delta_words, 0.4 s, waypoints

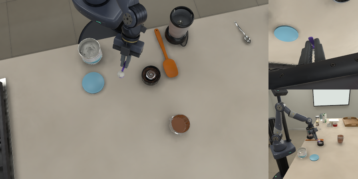R -38 890 362, -18 87 -45, 93 0 -36, 8. Camera 1943, 0 96 27, 100 0 0

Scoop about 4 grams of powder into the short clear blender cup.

R right 67 near 56 tipnear 1 ccw 6 close 8
